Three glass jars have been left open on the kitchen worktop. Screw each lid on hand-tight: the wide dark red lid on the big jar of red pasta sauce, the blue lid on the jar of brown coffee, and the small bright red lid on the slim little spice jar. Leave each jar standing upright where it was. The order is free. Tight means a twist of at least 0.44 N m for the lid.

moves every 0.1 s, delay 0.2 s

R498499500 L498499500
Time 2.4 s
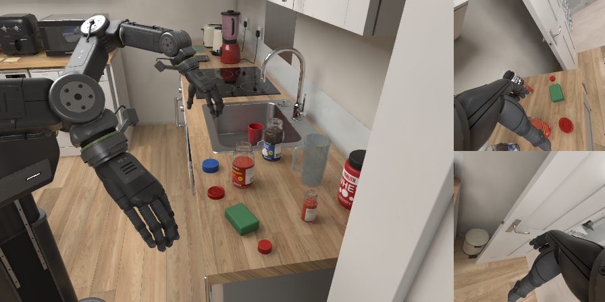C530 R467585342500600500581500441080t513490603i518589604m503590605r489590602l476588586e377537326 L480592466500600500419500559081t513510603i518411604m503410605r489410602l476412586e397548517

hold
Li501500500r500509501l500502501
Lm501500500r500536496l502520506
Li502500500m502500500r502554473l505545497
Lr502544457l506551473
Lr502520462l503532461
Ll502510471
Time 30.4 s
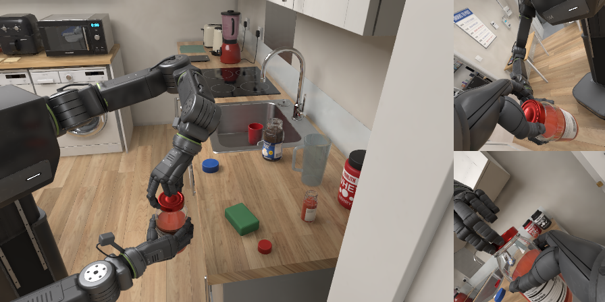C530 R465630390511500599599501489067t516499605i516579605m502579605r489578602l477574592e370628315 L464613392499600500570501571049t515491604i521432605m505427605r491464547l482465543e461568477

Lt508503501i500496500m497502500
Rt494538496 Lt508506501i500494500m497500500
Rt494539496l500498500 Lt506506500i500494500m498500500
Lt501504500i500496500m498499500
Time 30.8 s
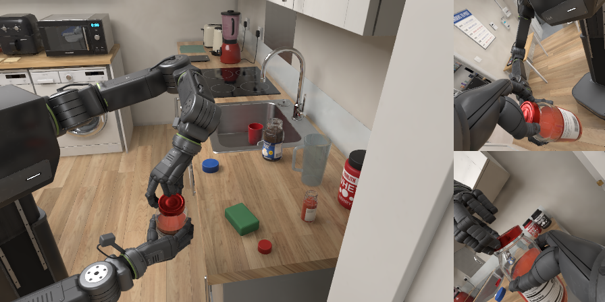C530 R465630390509500600600502491067t516499605i516579605m502579605r489578602l477575592e371628316 L464613392499600500571501570044t509487604i522436605m508426606r491464547l482465543e461568477

Lt500504500i499497500m499499500
Rm502486499l500501500 Lt499510499i499493500m499494499r500501502l500501502
Lt498513499i498488500m499487499r500501503l500501503
Rt503539497 Lt498511500i497487500m500487500r501503504
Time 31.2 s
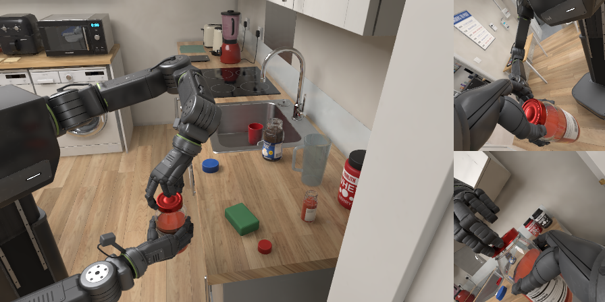C530 R465630391508500600600501492067t509499605i517578605m503579605r490579602l477575591e371628316 L464613392499600500572501569057t515495604i522427605m506423606r491464547l482465543e461568477

Rt505540497i501478499l499497501 Lt498505500i498491499m500494500r500501505l501502503
Rt507540497 Lt499500501i500499500m500501500
Li501503500m500504500r500499503l501501502
Rt507540497m500487499r499491501 Lm500504500r500500502
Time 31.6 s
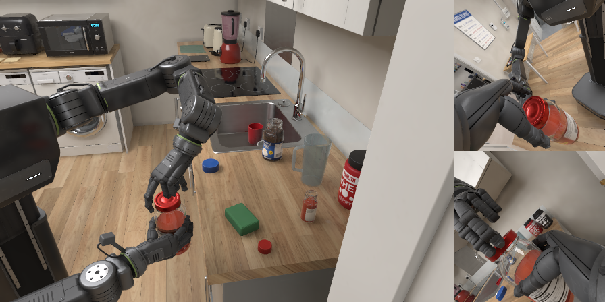C530 R465629391508500600600500492067t507498605i518578605m504579605r490579602l477576591e371628316 L464613392499600500572501570081t513507604i519413605m505411605r492467553l482467547e461568477

Lt500499500i500501500m500503500l500500501
Lr500500501l500500501
hold
Rt506540497i500478499r500493500l499500500 Ll500499501
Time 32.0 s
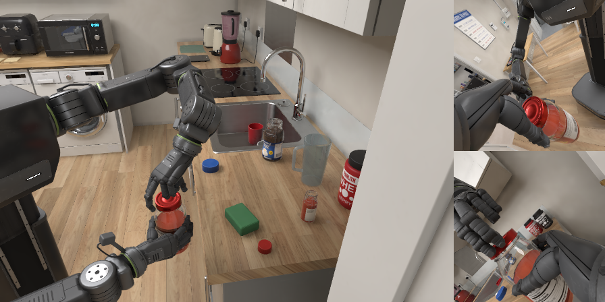C530 R465629391509500600600500491067t510498605i518578605m503578605r490579602l477575592e371628316 L464613392499600500572501570077t512506605i520416605m505415605r492466555l482468549e461568477

hold
hold
hold
L498500500
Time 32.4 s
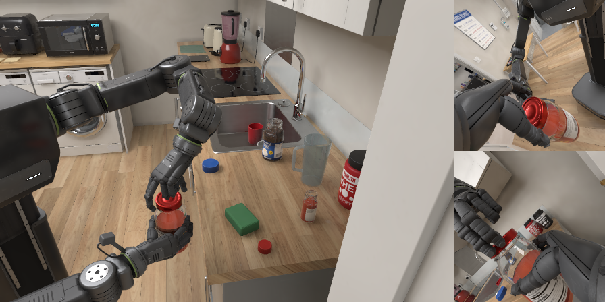C530 R465629391509500600600500491067t512498605i517578605m503578605r489578602l476575592e371628316 L464613392499600500572501570077t513506604i520416605m505416605r492466555l482467550e461568477

L499500501
hold
hold
hold
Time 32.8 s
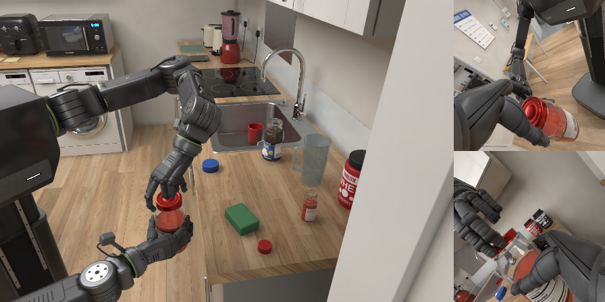C530 R465629391509500600600500491067t512498605i517578605m503578605r489578602l476575592e371628316 L464613392499600500572501570077t513506604i520416605m505416605r492466555l482467550e461568477

Lt500498500i500503500m500502500
Lt500492500i500508500m500508500
Lt500488500i500512500m500512500
Lt500489500i500511500m500512500
Lt500494500i500503500m500503500
